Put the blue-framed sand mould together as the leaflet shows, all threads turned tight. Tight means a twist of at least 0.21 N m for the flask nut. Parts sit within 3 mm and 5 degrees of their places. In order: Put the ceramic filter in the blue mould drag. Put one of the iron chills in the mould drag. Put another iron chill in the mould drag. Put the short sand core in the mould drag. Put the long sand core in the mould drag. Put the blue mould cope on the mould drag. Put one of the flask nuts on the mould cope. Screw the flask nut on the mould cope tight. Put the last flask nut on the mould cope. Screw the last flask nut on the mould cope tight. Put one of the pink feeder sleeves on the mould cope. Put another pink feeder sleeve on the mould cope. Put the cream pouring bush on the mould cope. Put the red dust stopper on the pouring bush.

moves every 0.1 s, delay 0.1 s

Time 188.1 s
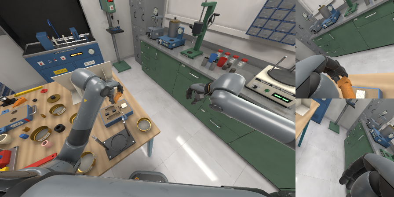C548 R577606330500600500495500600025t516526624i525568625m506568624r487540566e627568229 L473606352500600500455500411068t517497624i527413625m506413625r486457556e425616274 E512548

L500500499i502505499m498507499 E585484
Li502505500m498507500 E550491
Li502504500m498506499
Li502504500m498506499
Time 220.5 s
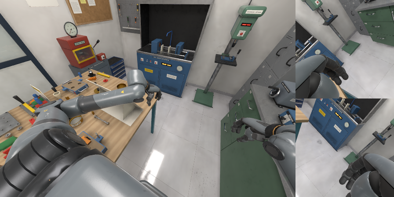C544 R603607302500600500525500597026t516526624i525568625m506568624r487540566e605602200 L509608356501600500430500429057t517489624i527416624m506416625r487460567e407580311 E529544

B564499503
B566499503
B568499502
B570499503
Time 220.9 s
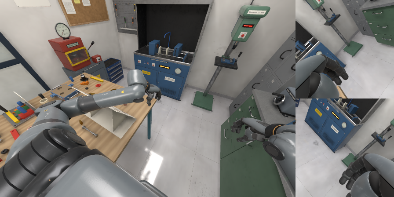C544 R603607302500600500525500597026t516526624i525568625m506568624r487540566e605602199 L509608356501600500430500429057t517489624i527416624m506416625r487460567e407580311 E529544

B572499503
B573499503
B574499503
B575500504
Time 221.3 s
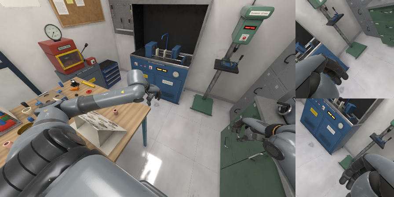C544 R603607302500600500525500597026t516526624i525568625m506568624r487540566e605602199 L509608355501600500430500429057t517489624i527416624m506416625r487460567e407580311 E529544

B575500504
B576500503
B575500501
B574500501
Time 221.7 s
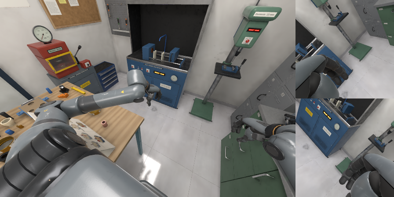C544 R603607302500600500525500597026t516526624i525568625m506568624r487540566e605602199 L509608355501600499430500429057t517489624i527416624m506416625r487460567e407580311 E529544

B574500501
B572500501
B570500501
B569500501
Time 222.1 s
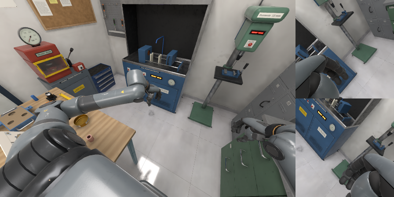C544 R603608302500600500525500597026t516526624i525568625m506568624r487540566e605602199 L509608355500600499430500429057t517489624i527416624m506416625r487460567e407580311 E529544

B567500501
B564500501
B562500501
B560500501
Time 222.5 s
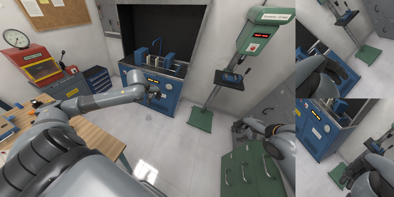C544 R603608302500600500525500597026t516526624i525568625m506568624r487540566e604602199 L509608355500600499430500429057t517489624i527416624m506416625r487460567e407580311 E529544

B556500501
B553500501
B549500501
B546500501
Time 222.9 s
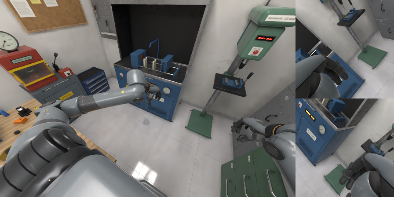C544 R603608302500600500525500597026t516526624i525568625m506568624r487540566e604602199 L509608355500600499430500429057t517489624i527416624m506416625r487460567e407580311 E529544

B542500501
B538500501
B533500500
B529500500
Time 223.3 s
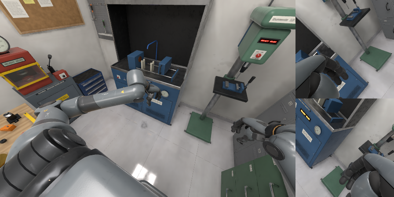C544 R603608302500600500525500597026t516526624i525568625m506568624r487540566e604602199 L509608355500600499430500429057t517489624i527416624m506416625r487460567e407580311 E529544

B525500500
B520500500
B515500500
B511500500
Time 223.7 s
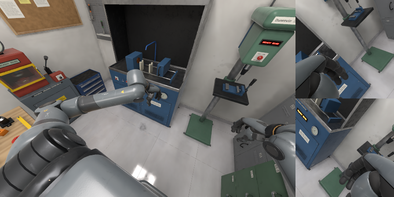C544 R603608302500600500525500597026t516526624i525568625m506568624r487540566e604602199 L509608355500600499430500429057t517489624i527416624m506416625r487460567e407580311 E529544

B506500500
B502500502
B500500514
B500500533
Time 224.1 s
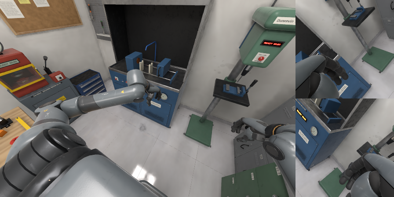C544 R603608302500600500525500597026t516526624i525568625m506568624r487540566e604602199 L509608355500600499430500429057t517489624i527416624m506416625r487460567e407580311 E529544

R499500501 L498500500 B500500550
B500500556
R497499502 B500500551
R499499500 B500500536
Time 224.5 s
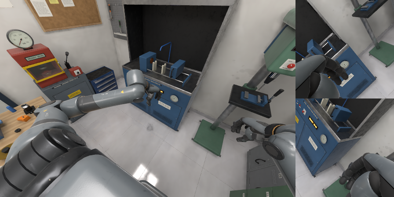C544 R603607302500600500525500597026t516526624i525568625m506568624r487540566e605602199 L509608355501600499430500429057t517489624i527416624m506416625r487460567e407580310 E529544

B500500516
R503500497 L503499498 B502500502
B505500501
R502501500 L502500501 B509500507
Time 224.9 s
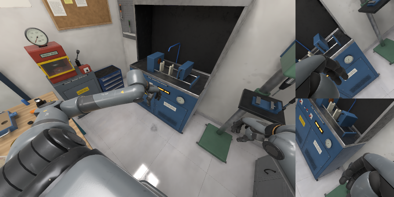C544 R603607302500600500525500597026t516526624i525568625m506568624r487540566e605602200 L509607356501600500430500429057t517489624i527416624m506416625r487460567e407580312 E529544

B513500514
B517500519
B520500523
R500500501 B524501527
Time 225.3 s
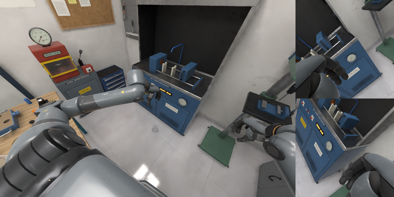C544 R603607302500600500525500597026t516526624i525568625m506568624r487540566e605602199 L510608355501600500430500429057t517489624i527416624m506416625r487460567e408580311 E529544

L500500500 B528501530
B532501532
R499501502 B535501534
B538501539
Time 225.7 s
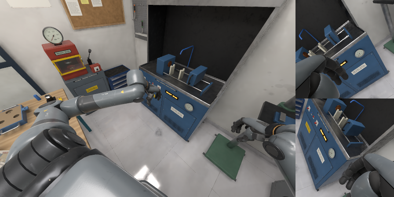C544 R603607302500600500525500597026t516526624i525568625m506568624r487540566e605602200 L509607356501600500430500429057t517489624i527416624m506416625r487460567e407580311 E529544

B541502543
B545502547
B548502549
R500500502 B551503551
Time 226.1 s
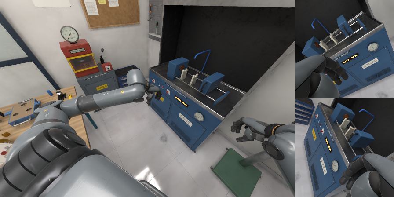C544 R603607302500600500525500597026t516526624i525568625m506568624r487540566e605603200 L509607356501600500430500429057t517489624i527416624m506416625r487460567e407580312 E529544

B553503554
L499501501 B556503557
B559503558
B562504562
